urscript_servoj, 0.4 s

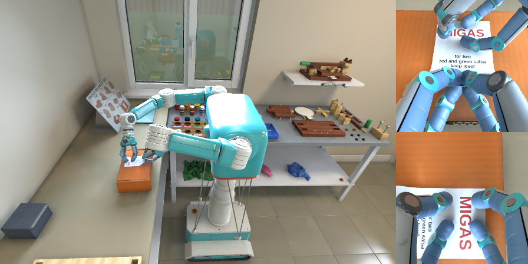R joints 88 22 -75 58 -66 61 -95, 550 60 96, -5 57 -82, 75 -52 -41, 29, tips 0 -22 123, 22 0 123, 0 21 122, -21 0 123. L joints 108 24 -107 118 43 -89 -90, 472 47 101, 82 8 -57, 47 -66 58, 1, tips 0 6 122, 7 0 123, 0 -8 121, -8 0 121. Torso joints 364. Base. Camera 268 895 877, -7 -81 -58, -100 5 5
servoj([1.5331, 0.3799, -1.3132, 1.0136, -1.1446, 1.0567, -1.6513]) # right
rq_move(197) # right
set_thumb([0.000, -0.022, 0.123]) # right
set_index([0.022, 0.000, 0.123]) # right
set_middle([0.000, 0.021, 0.122]) # right
set_ring([-0.021, 0.000, 0.123]) # right
servoj([1.8811, 0.4156, -1.8650, 2.0593, 0.7483, -1.5452, -1.5781]) # left
rq_move(254) # left
set_thumb([0.000, 0.006, 0.122]) # left
set_index([0.007, 0.000, 0.123]) # left
set_middle([0.000, -0.008, 0.121]) # left
set_ring([-0.008, 0.000, 0.121]) # left
set_torso([0.364])
set_base([0.000, 0.000, 0.0000])

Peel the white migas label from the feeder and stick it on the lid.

servoj([1.5209, 0.3664, -1.3154, 0.9930, -1.1473, 1.0536, -1.6668]) # right
rq_move(191) # right
set_thumb([0.000, -0.021, 0.124]) # right
set_index([0.021, 0.000, 0.123]) # right
set_middle([0.000, 0.024, 0.124]) # right
set_ring([-0.022, 0.000, 0.123]) # right
servoj([1.8808, 0.4171, -1.8651, 2.0575, 0.7483, -1.5425, -1.5800]) # left
rq_move(255) # left
set_thumb([0.000, 0.001, 0.119]) # left
set_index([-0.001, 0.000, 0.118]) # left
set_middle([-0.002, -0.002, 0.118]) # left
set_ring([-0.003, 0.002, 0.119]) # left
set_base([0.000, 0.000, -0.0007])
